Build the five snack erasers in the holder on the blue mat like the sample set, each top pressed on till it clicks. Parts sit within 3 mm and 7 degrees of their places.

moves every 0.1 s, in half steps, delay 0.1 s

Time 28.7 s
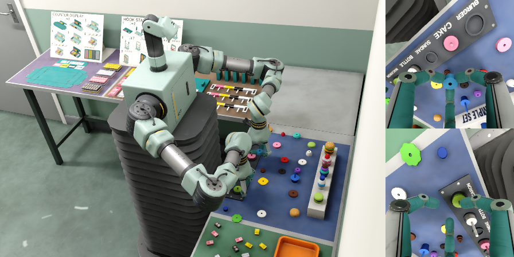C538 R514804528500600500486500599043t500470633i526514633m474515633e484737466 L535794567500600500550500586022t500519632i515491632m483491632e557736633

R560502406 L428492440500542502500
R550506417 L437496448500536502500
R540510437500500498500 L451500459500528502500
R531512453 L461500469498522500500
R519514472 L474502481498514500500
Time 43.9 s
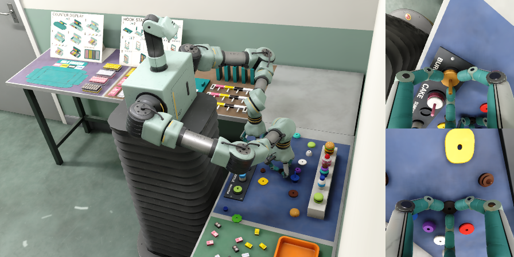C538 R558814559500600500486500599024t500479632i517509633m484509633e511742508 L535811598500600500579500561029t500524633i520490633m480491632e551738665

R496482498i481490485 Lt500501500i501500500m499500500
R492464496 Lt500502500i502499500m498499500
R482450492 Lt500504500i503498500m497498500
R460440481 L496492498t500505500i504497500m496497500
R435440470 L496482498t500504500i505496500m495496500
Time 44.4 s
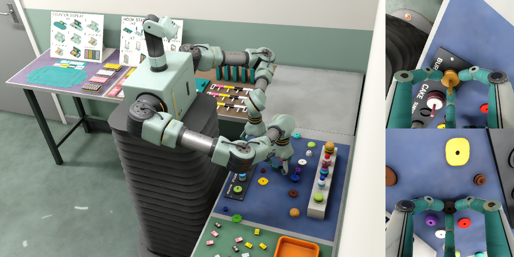C538 R557808558500600500486500599024t500479632i517509633m484509633e511739506 L535811598500600500579500561035t500527633i522489633m478490633e551739665

R409448456 L498462498m496496500
R393460449 L502444498500502500500m498497500
R383474443 L518428500500508500500
R381482445 L540426503500518500500
R383490447 L572450506500532500500
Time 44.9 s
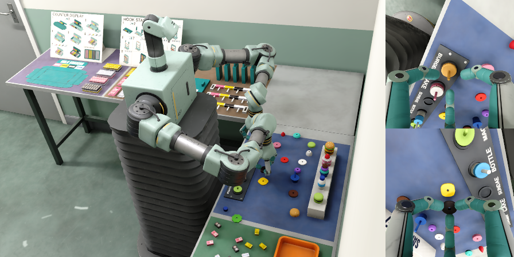C538 R536799548501600500486500599024t500479632i517509633m484509633e504734488 L537801598500600500581500559044t500531633i526486633m474486633e553734665

R391494451 L596482507500540500500
R405498456 L598514507500540500500
R419500462 L582530506500536498500
R437506470 L554540505500524498500
R451510477 L530542503500514498500
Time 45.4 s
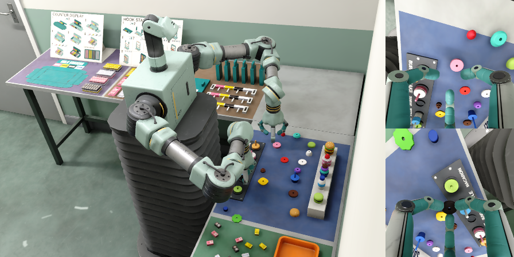C538 R515798538500600500486500599024t500479632i517509633m484509633e492735473 L556801599500600500594500535044t500531633i526486633m474485633e553726668

R468512485 L512534500500506500500
R482512494 L502522500
hold
R498502500 L496502500500500498500
hold
